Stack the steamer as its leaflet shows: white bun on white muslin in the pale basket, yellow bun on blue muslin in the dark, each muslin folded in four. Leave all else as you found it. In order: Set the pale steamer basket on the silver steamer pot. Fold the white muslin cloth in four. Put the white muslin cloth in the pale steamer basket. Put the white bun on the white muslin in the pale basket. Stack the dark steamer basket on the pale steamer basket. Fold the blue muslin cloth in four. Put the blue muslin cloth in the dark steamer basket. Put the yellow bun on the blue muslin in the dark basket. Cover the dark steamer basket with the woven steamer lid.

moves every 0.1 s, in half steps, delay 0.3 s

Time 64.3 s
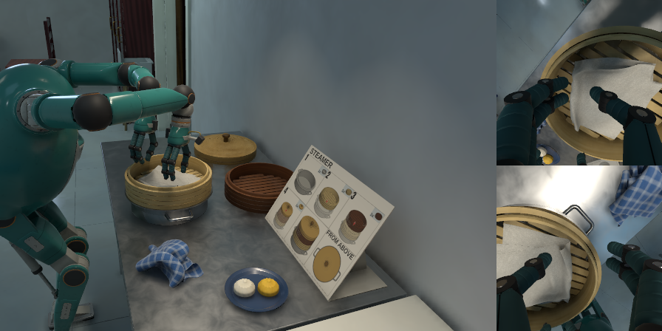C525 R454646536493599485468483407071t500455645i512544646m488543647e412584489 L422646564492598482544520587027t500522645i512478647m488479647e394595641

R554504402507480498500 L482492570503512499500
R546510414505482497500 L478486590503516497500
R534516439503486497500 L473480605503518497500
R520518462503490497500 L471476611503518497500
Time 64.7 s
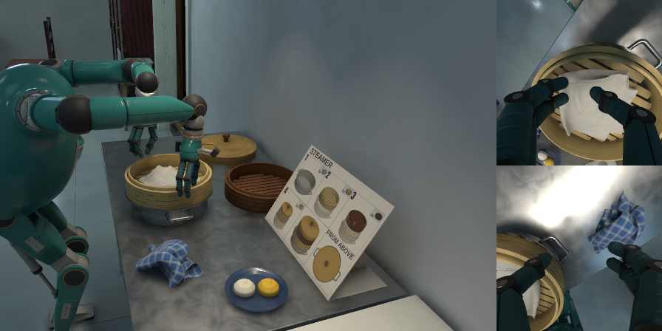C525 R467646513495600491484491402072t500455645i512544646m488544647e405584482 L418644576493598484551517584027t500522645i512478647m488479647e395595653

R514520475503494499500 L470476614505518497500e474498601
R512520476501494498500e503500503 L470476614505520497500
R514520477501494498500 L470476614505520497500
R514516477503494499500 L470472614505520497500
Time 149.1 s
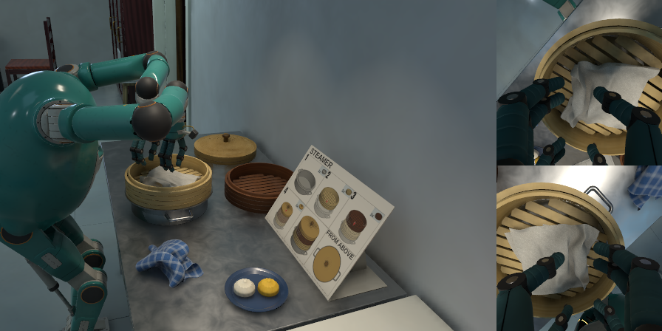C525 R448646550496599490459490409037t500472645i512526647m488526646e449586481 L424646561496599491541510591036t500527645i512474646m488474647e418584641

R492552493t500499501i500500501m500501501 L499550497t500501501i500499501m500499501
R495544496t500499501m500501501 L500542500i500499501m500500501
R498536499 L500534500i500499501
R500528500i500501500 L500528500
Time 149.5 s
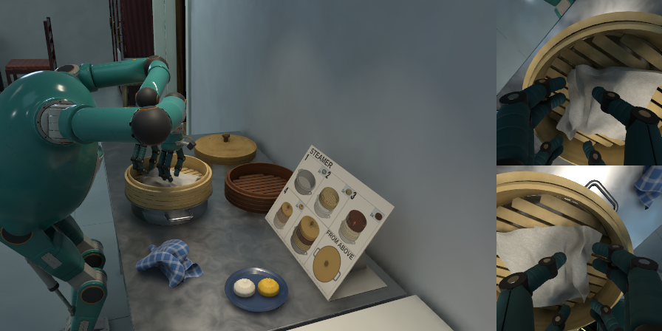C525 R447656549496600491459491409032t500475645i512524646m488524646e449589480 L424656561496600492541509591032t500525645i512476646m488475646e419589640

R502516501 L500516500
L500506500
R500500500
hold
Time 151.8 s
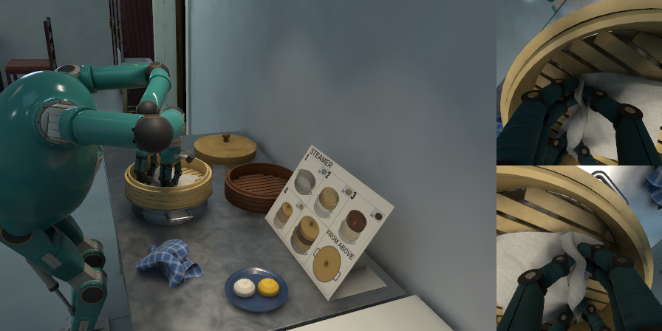C525 R446665549496600492459491409000t500489647i512505648m488507649e450593480 L424665561496600492541509591001t500512646i512493648m488495648e420594639

R505430510503506499500 L507432511503506499500
R508418515503506499500 L509420511503506499500m500516492
R507414517503506499500e494462506 L510414514503506499500e494476505
R510414520504506499500 L511414518505506497500e485446508
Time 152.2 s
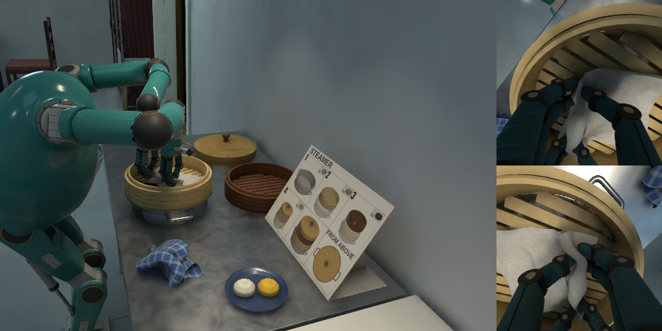C525 R447657550497600493457493410000t500490647i512505648m488507648e449591480 L425657562497600493543507590000t500510646i512493648m488494648e420591640

R513416525504506499500 L515418526505506497500
R517418533503504499500 L519418531
R523424541503502499500 L523426539503502499500
R527428548503502499500 L529428547504502499500
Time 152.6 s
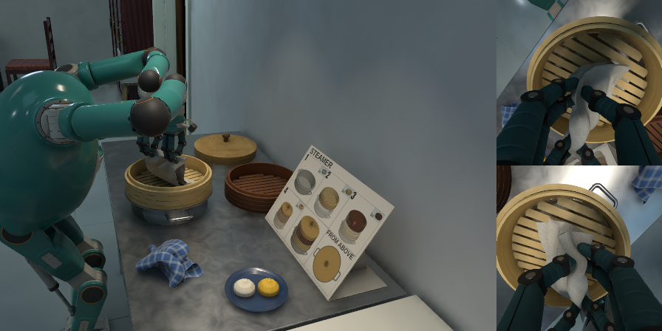C525 R449638554498600496453496412000t500490647i512505648m488507648e448583481 L428638566499600496547504588000t500510646i512493648m488494648e417581642

R529436553503502499500 L531436554504502499500
R534444559503500499500 L534444559
R538452566503500499500 L538454566503500499500
R540466571 L540466571
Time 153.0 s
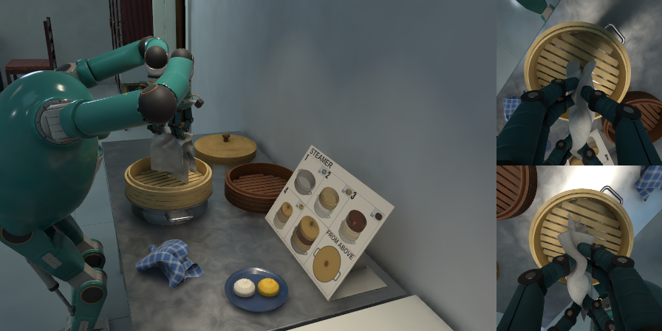C525 R454622564499600498451498413000t500490647i512505648m488507648e451577489 L433622575499600498549502587000t500510646i512493648m488494648e413572647

R542478574501500498500e513484579 L541478576
R542490578 L542488578
R542498578 L544496579
R543502576 L543502576
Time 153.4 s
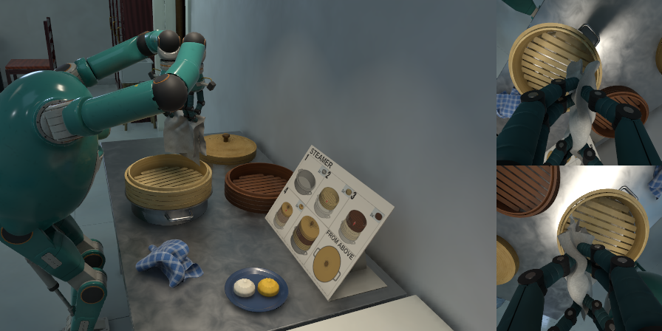C525 R463612579499600499451499413000t500490647i512505648m488507648e455574505 L441612590500600499550501587000t500510646i512493648m488494648e410569656

R540504571 L540506573
R533504561 L531504560503500499500
R524502543 L524502543
R514500523 L515500526
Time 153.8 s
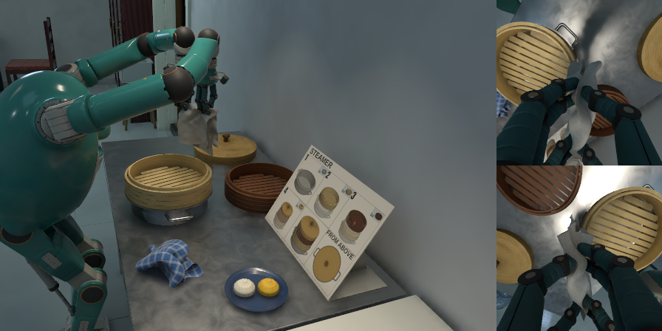C525 R472611596499600499451499413000t500490647i512505648m488507648e457573524 L451612608500600499550501587000t500510646i512493648m488494648e407571665

R506500508 L505500510
hold
hold
hold
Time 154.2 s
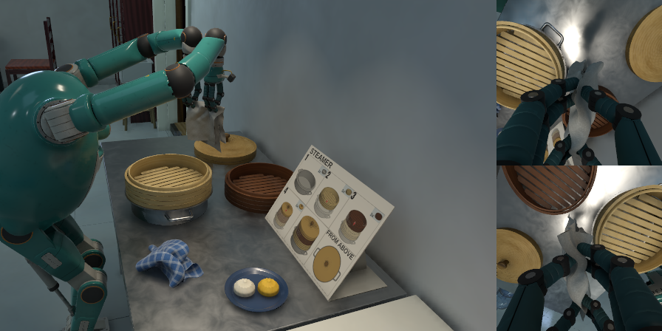C525 R476612604499600499451499413000t500490647i512505648m488507648e456574535 L455612616500600500550500587000t500510646i512493648m488494648e406573669

hold
hold
hold
hold
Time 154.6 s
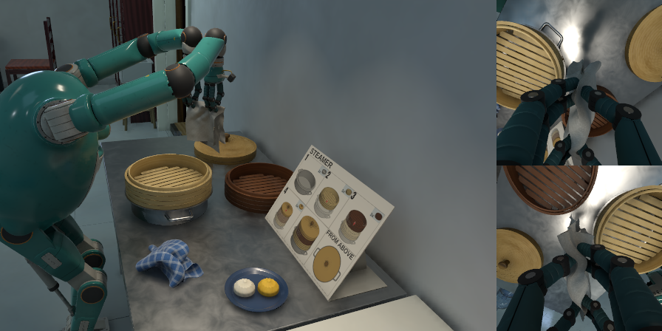C525 R476612604500600500451500413000t500490647i512505648m488507648e456574535 L455612616500600500550500587000t500510646i512493648m488494648e406573669

hold
hold
hold
hold
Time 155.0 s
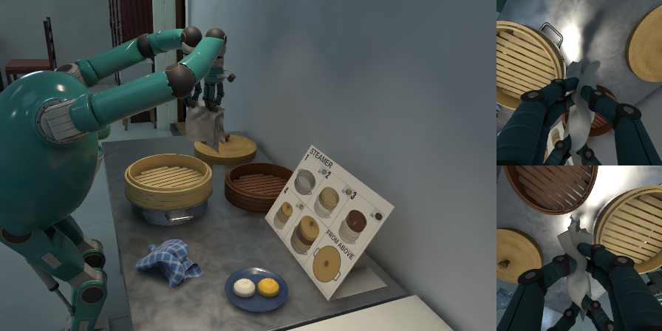C525 R476612604500600500451500413000t500490647i512505648m488507648e456574535 L455612616500600500550500587000t500510646i512493648m488494648e406573669

hold
hold
hold
hold
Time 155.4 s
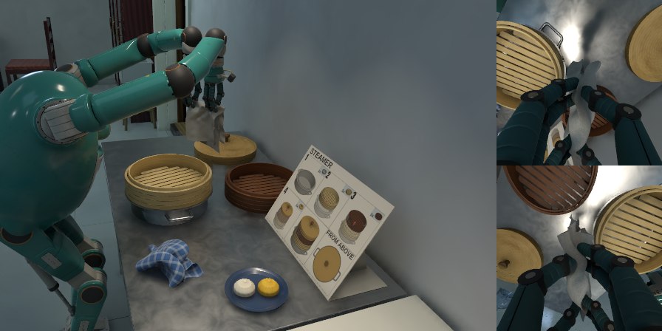C525 R476612604500600500451500413000t500490647i512505648m488507648e456574535 L455612616500600500550500587000t500510646i512493648m488494648e406573669

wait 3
R499520497 L497518495
R496540492 L495540490
R493556483 L493558483
R488564477 L488564477
R483564467 L481562467
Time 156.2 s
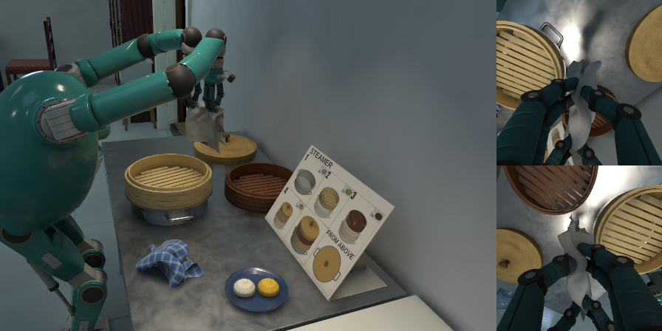C525 R476613604500600500451500413000t500490647i512505648m488507648e457574535 L455613616500600500550500587000t500510646i512493648m488494648e406573669

R476556457 L476556457
R472546449 L470546449497500501500
R469538446 L467538445
R467532444497500501500 L467532444497500501500
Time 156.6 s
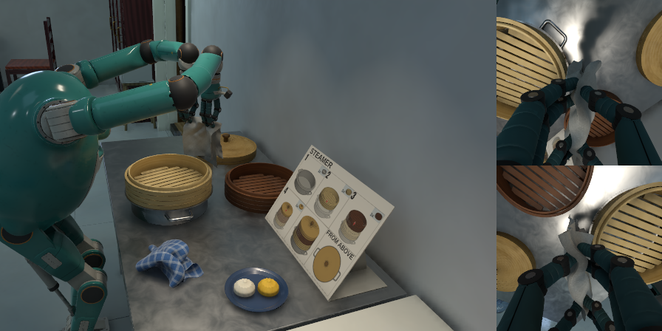C525 R474627599500600500451500413000t500490647i512505648m488507648e459581527 L453627611500600500550500587000t500510646i512493648m488494648e408579670

R466526441495500503500 L468528442497500501500
R466524441494500505500e491498449 L468524442495500503500
R466522443 L466522441495500503500
R467522444497500503500 L466522443495500503500
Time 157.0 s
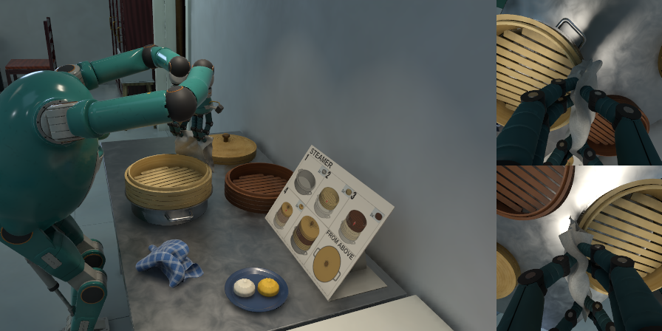C525 R467636587500600499451499413000t500490647i512505648m488507648e460584513 L446636599500600499550501587000t500510646i512493648m488494648e411582665

R468522442495500503500 L466522443495500503500
R469524446495500503500 L469524446495500503500
R472528449495500503500 L472526449495500503500
R475530454494500505500 L475530454495500503500
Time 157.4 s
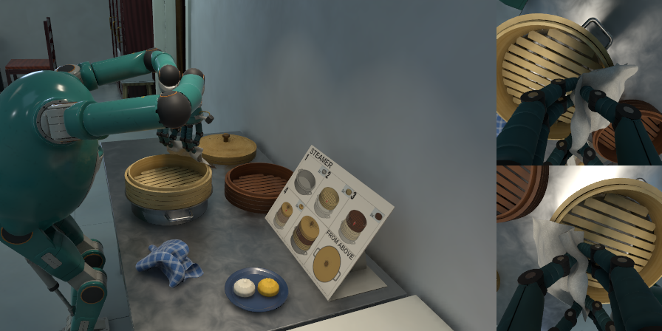C525 R459641574498600496451496413000t500490647i512505648m488507648e457585501 L438641586498600496549504587000t500510646i512493648m488494648e414585659

R476530457 L476530457495500503500
R477532461497500503500 L477532459495500503500
R478532464495500503500 L479532462
R481532467495500503500 L481532467497500503500
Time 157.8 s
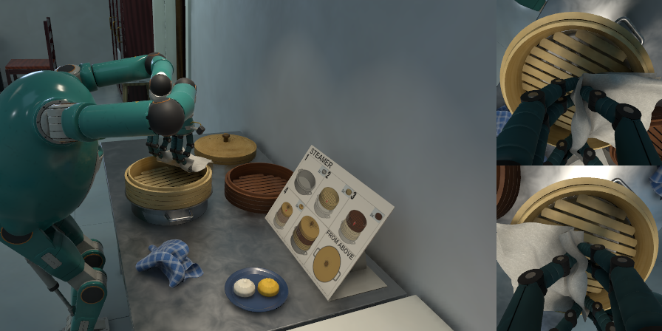C525 R454646564497600493451492413000t500490647i512505648m488507648e455586492 L433646576496600493549508587000t500510646i512493648m488494648e417588652

R484532470495500503500 L482532469495500503500
R486534472495500503500 L483532474496500501500
R485532474 L484532476496500501500
R488528477497500501500 L488530479497500503500
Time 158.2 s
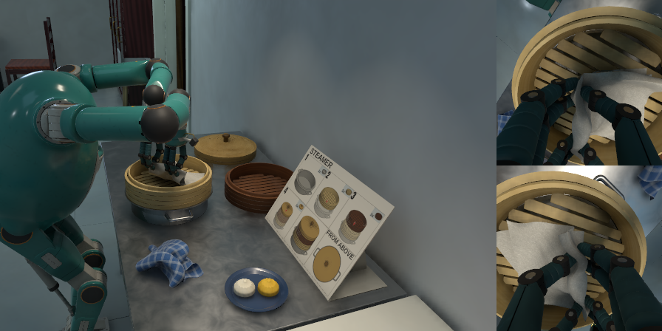C525 R448654554494599490451488414000t500490647i512505648m488507648e452589485 L427654566494599490549511586000t500510646i512492648m488494648e419592646

R491526482497500503500 L491524482497500503500
R495516490 L495514490
hold
hold
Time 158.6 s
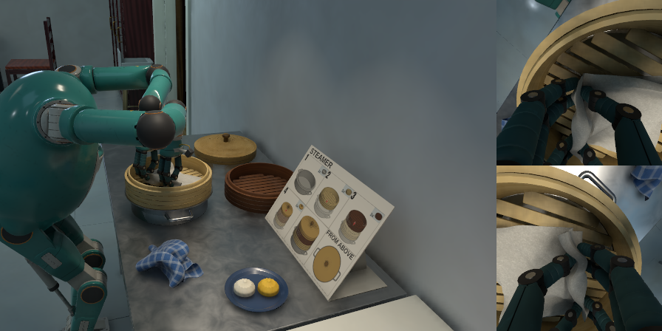C525 R445661548493599487451485414000t500490647i512505648m488507648e451591482 L424661560492599488549515586000t500510646i512492648m488494648e420597642

hold
hold
Re502518501
Re503532499
Re502540494
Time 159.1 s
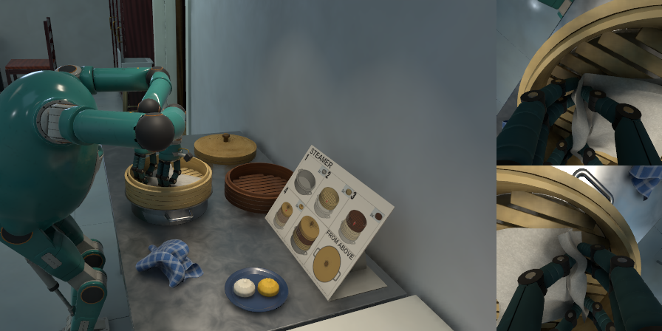C525 R444663547492599486451484414000t500490647i512505648m488507648e450592481 L423663559492599487549516586000t500510646i512492648m488494648e420598641

R500500500e501542496
Re503544499
Re502544501
Re500546500
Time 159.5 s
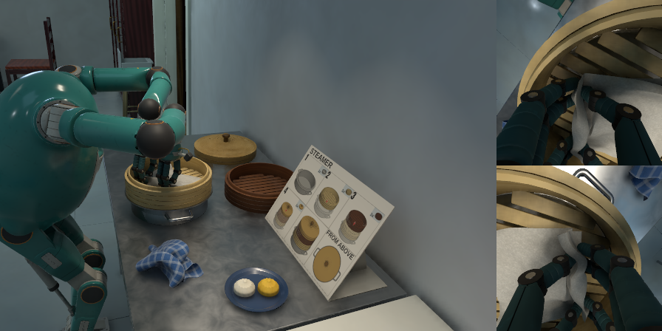C525 R444663547492599487451484414000t500490647i512505648m488507648e451598480 L423663559492599487549516586000t500510646i512492648m488494648e420598641

R498498499503500497500e495534494 L501496498503500497500
R497494497511500493500e486510479 L499494497511500493500
R497488495518500489500 L499488497521500488500
R499484496524500484500 L499484496526500485500
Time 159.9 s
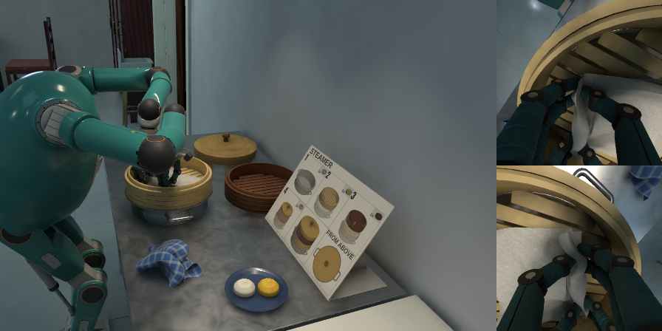C525 R444663547492599487451485414000t500490647i512505648m488507648e451608480 L423663559492599487549516586000t500510646i512492648m488494648e420598641

R497484495526500485500 L497486495525500487500
R497486497523500488500e459480451 L497488495521500488500
R499490497516500490500e472516470 L499490497516500490500
R501496498508500496500e485526481 L498494499510500495500
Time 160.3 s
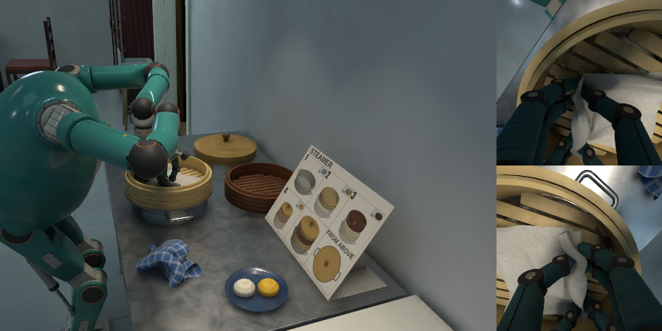C525 R444661547500600499451499413000t500490647i512505648m488507648e446606473 L423661559500600500549500587000t500510646i512492648m488494648e420592633

L500498500
hold
hold
Ri500484492 Lt500482491m500515492
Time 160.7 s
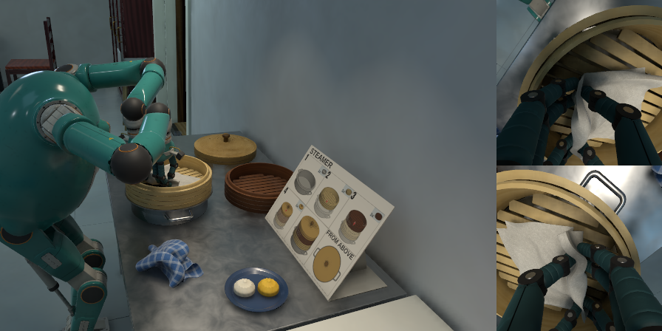C525 R444658546507599512451513414000t500490647i512505648m488507648e439607465 L423659559507599512549486586000t500510646i512492648m488494648e419587625

Rt500513493i500491494m500490494 Lt500488494i500508495m500509495
Rt500501497i500503497m500502497 Lt500500498i500498498m500497498
Rt500492499i500512499m500510499 Lt500508499i500491499m500490499
Rt500490499i500513499m500511499 Lt500510500i500490500m500489499
Rm500510500 Lt500510501m500490500
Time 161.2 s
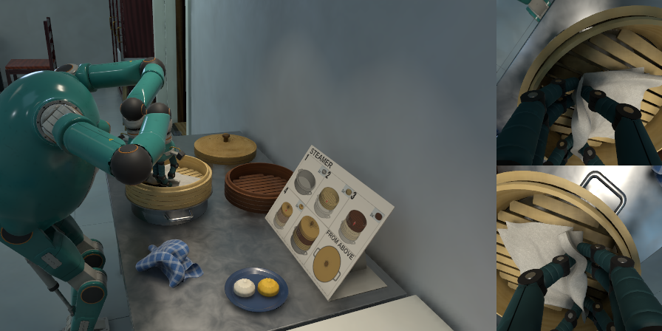C525 R444658546507599511451513414000t500490647i512505648m488507648e439607465 L423658558507599513549486586000t500509646i512492647m488493648e419587625

Rt500496500i500505500m500505500 Lt500504500m500495500
Ri500501500 Lt500501500i500499500m500499500
hold
hold
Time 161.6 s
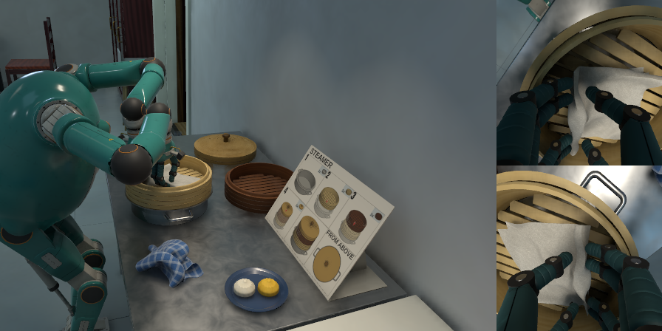C525 R444658546507599511451513414018t500482645i512517646m488516646e439607465 L423658558507599512549486586018t500518645i512483647m488483646e419587625

R500480500t500491500i500509500m500509500 L500480500t500509500i500491500m500491500
R500458500t500483500i500518500m500518500 L501458503500502500500t500517500i500483500m500483500
R499446502t500476500i500525500m500524500 L504438520499508502500t500524500i500476500m500476500
R500448500500498500500 L508430540499516504500t500522500i500478500m500477500
R503464497i500511500m500511500 L515432572496530505500m500485500
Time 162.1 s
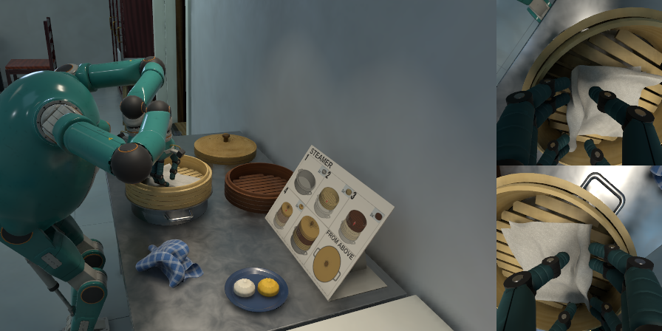C525 R444655546507599512451513414029t500476645i512522646m488522647e439606465 L423655558507599512549486586028t500524645i512478647m488478646e419586625

R511484487500496500500 L519442594496540507500
R536494453498490499500 L517456587498536508500
R562498417496484501500 L512466567498528506500
R573498401496482501500 L509472551499522504500
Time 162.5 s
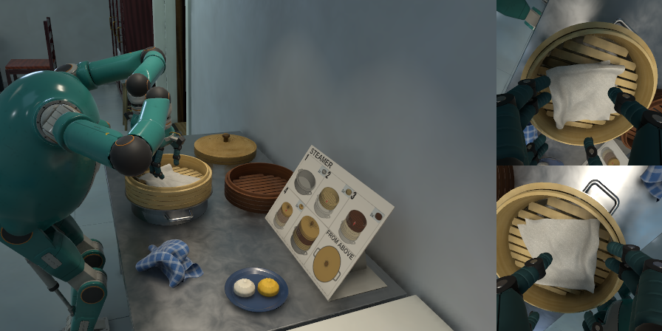C525 R445646546507599512452514413071t500456645i512543646m488543647e440602466 L425641570506599509564489576076t500547646i512455647m488454647e418580636

R575498402494482498500 L507476544499520504500i500499500
R575498402494480498500 L508478542499518504500
R575500402494480500500 L510480543499516504500
R575506402494480500500 L508478540499516502500
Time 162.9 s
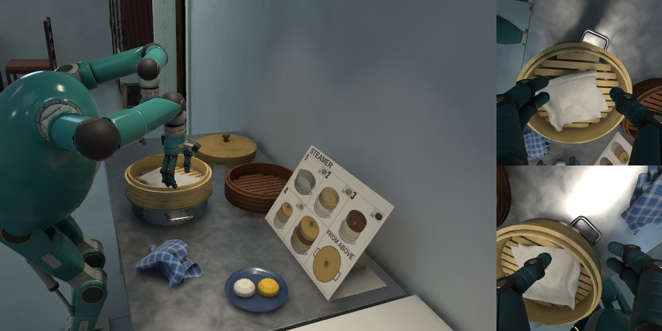C525 R458646528505599510462511408072t500455645i512544646m488544647e425588456 L428633584504600506579494561078t500549645i512453647m488453647e414579654

R572516403494480500500 L509478538499518502500
R570528405494480500500 L508480536499516502500
R569538407496480501500 L508482536497514501500
R569544408496482501500 L506484533497514501500
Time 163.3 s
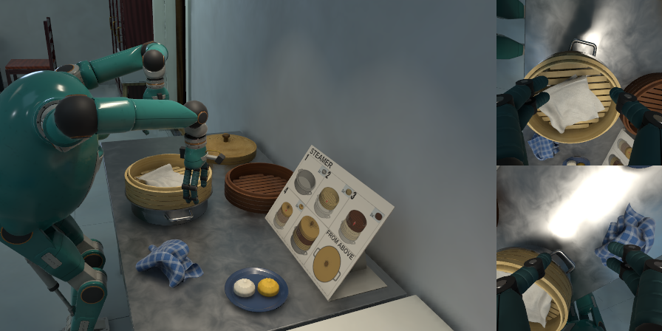C525 R473646510503600507474508404072t500455645i512544646m488544647e416576455 L429629593502600504585496552079t500549645i512453647m488453647e411579663

R568548410494482500500 L506484533499514502500
R566550412494480500500 L507482532499514502500
R565550414493480502500e541572511 L507482532499514502500
R558544422493484502500 L507484530497512501500
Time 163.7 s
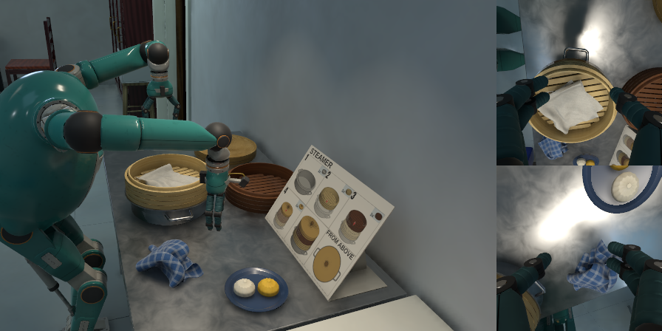C525 R490655486502600504490505401072t500455645i512544646m488544647e420584454 L431624601502600502592498540079t500549645i512453647m488453647e408579670

R551536437496486501500 L505488525497510501500
R538528453496488501500 L502490520499508502500
R525520472 L502494513499506502500
R512510487498496499500 L502496507500502500500
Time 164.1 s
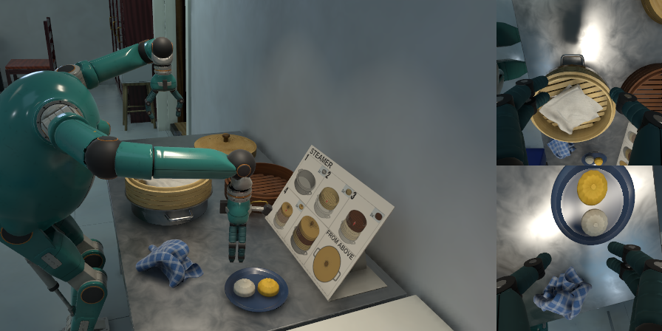C525 R504664468500600501503501400072t500455645i512544646m488544647e429599456 L432621608501600500595499531079t500549645i512453647m488453647e404579675

hold
hold
hold
R502518501
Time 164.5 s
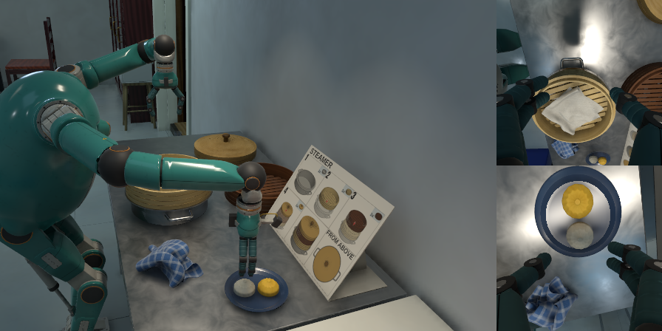C525 R509668462500600500508500400072t500455645i512544646m488544647e434606460 L433619611500600500596500527079t500549645i512453647m488453647e403579677

R502538501
R502558501
R502566501
R500562500
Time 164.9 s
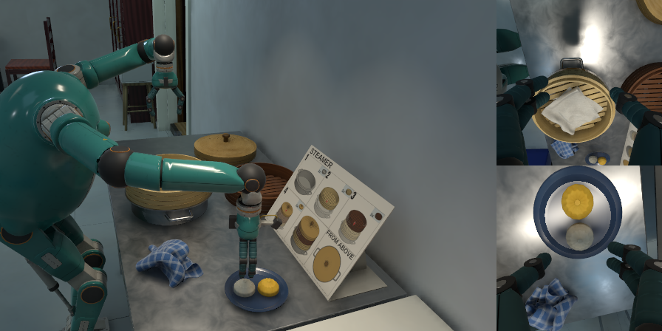C525 R509671462500600500508500400072t500455645i512544646m488544647e434606460 L432619611500600500596500527079t500549645i512453647m488453647e403579677

R501554498
R500542500
R500532500
R500518500
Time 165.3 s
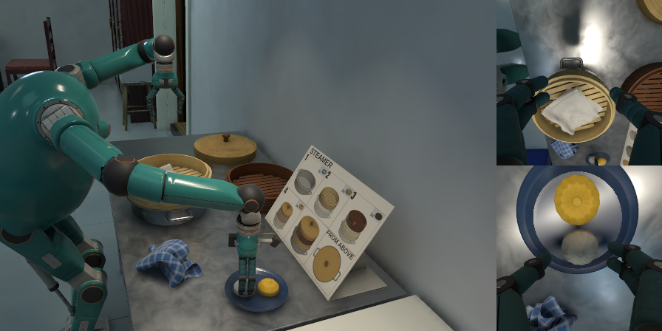C525 R509684462500600500508500400072t500455645i512544646m488544647e435613461 L433619611500600500596500527079t500549645i512453647m488453647e403579677

hold
hold
Rt500505500i500496500m500496500
Ri500495500m500495500
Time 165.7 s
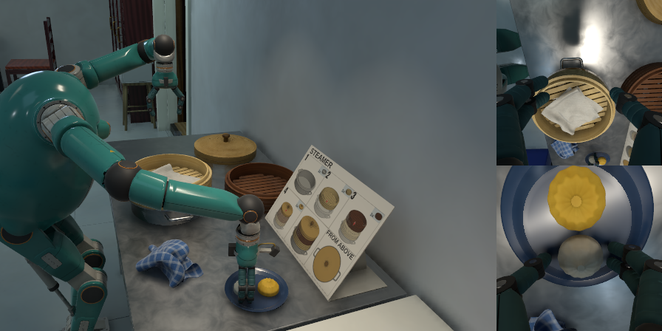C525 R509690462500600500508500400072t500455645i512544646m488544647e436616462 L433619611500600500596500527079t500549645i512453647m488453647e403579677

Rt500505500i500495500
Rt500505500i500495500m500495500
Rt500505500i500495500m500495500
Rt500505500i500495500m500495500
Rt500505500i500495500m500495500
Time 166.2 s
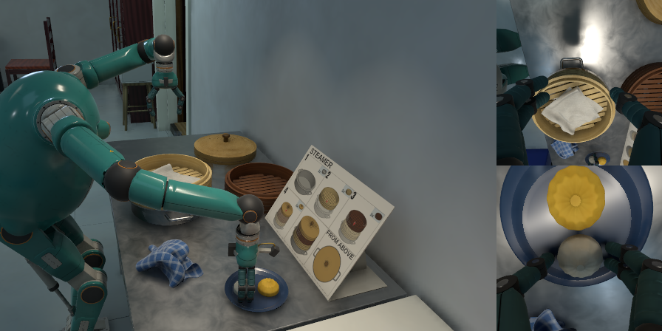C525 R509690462500600500508500400064t500459645i512540646m488540647e436616462 L433619610500600500596500527079t500549645i512453647m488453647e403579677

Rt500505500i500495500m500495500
Rt500499500i500500501m500495500
Rt500501500i500499500m500499500
Rt500505499i500496499m500497499
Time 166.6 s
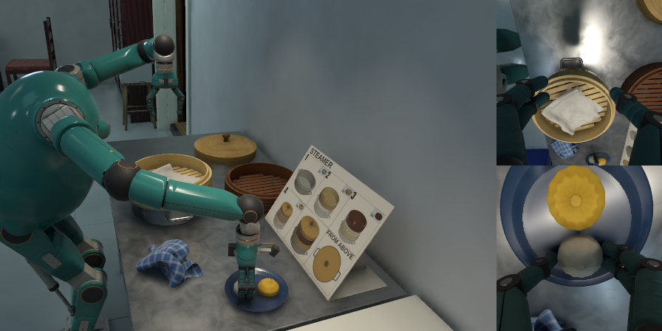C525 R509690462500600500508500400053t500465645i512535647m488535647e436616462 L433619611500600500596500527079t500549645i512453647m488453647e403579677

Rt500507499
Rt500507499i500496499m500496499
hold
Ri500495499
Rm500496499
hold
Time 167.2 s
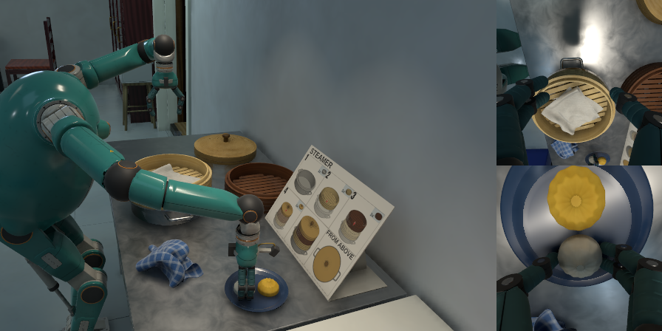C525 R509690462500600500508500400050t500467645i512534646m488533646e436616462 L433619611500600500596500527079t500549645i512453647m488453647e403579677

R500496500
R500480500
R499458502
R496434507
R491416514
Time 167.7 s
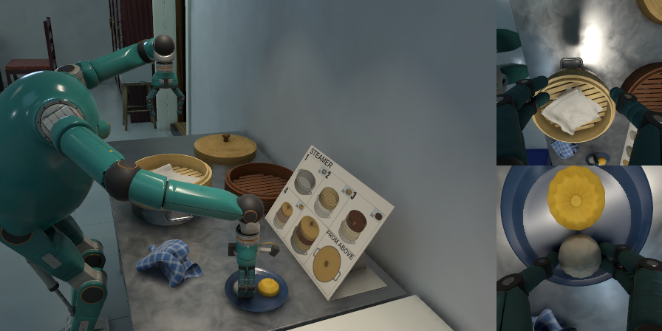C525 R509689462500600500508500400048t500467645i512533646m488532646e436616462 L433619610500600500596500527079t500549645i512453647m488453647e403579677

R484406524
R478404535
R475404538
R474404542t500505499i500496500m500496500
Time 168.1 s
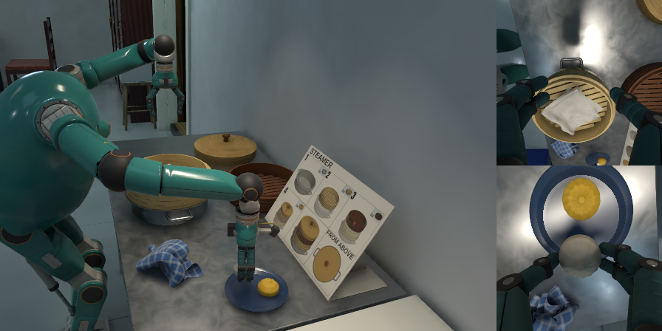C525 R508673464500600500508500400048t500468645i512532646m488532646e434609460 L433619610500600500596500527079t500549645i512453647m488453647e403579677

R471408545
R467416552
R458442566
R449466581
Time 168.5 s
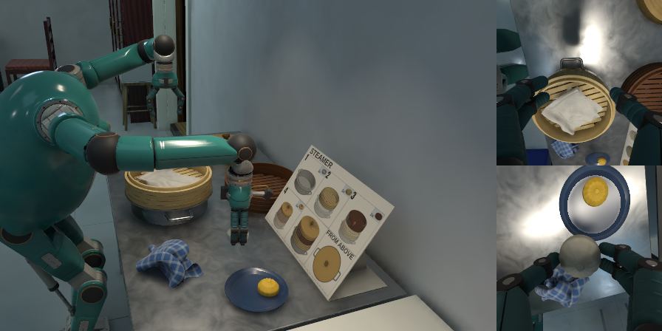C525 R502652473500600499508499400047t500468645i512532646m488532646e429597457 L433619611500600500596500527079t500549645i512453647m488453647e403579677

R443486587502500501500
R442496591
R444500591
R444500591
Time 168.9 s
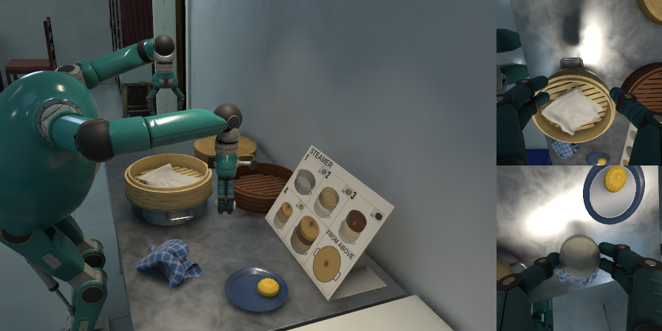C525 R492641488500600499508499400046t500468645i512532646m488531646e425589456 L433619611500600500596500527079t500549645i512453647m488453647e403579677

R441500593
R441502593
R444502591
R444500591e545534529
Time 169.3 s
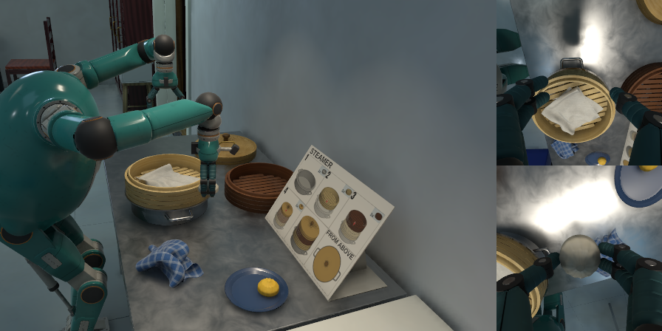C525 R478640508501600499508499400046t500468645i512532646m488531646e425588456 L433619611500600500596500527079t500549645i512453647m488453647e403579677

R442500591t500506499i500496500m500496500e554538540
R442500591e560538550
R442502591501500503500e560526561
R442498591e557504571
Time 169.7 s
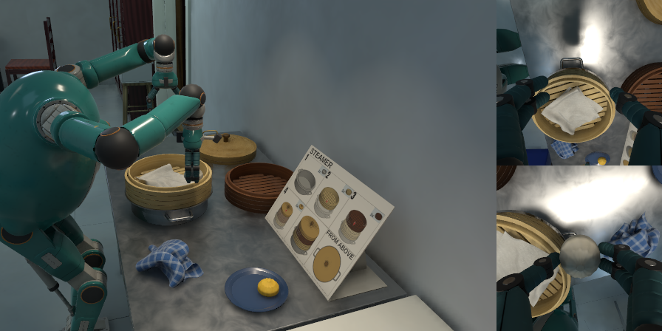C525 R466640528501600499508499400046t500469645i512531646m488531646e433595461 L433619610500600500596500527079t500549645i512453647m488453647e403579677

R441500593e556500574
R443506589e552496581 L500502500
R454520573e539498569
R467534552e526510550
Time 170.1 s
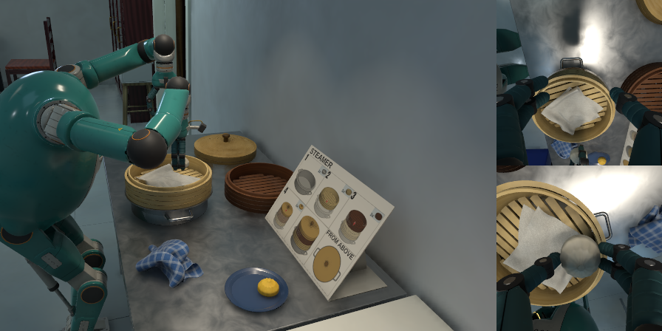C525 R452641548501600499509499400045t500469645i512531647m488531647e447601474 L433619610500600500596500527079t500549645i512453647m488453647e403579677

R481538526e511518524
R494536506
R500522500
hold
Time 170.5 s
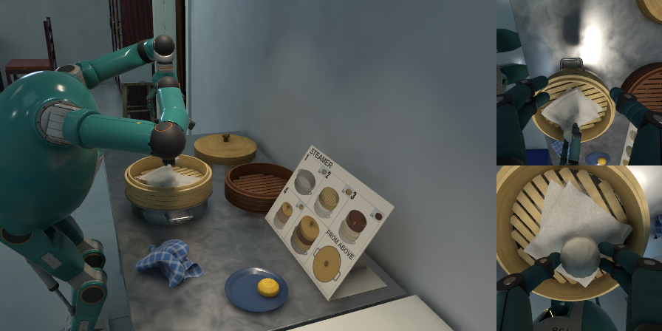C525 R443646563500600499509499400045t500469645i512531647m488531647e456601490 L433619611500600500596500527079t500549645i512453647m488453647e403579677

Ri500495499m500495499
hold
R500502500
R500518500
R502538501
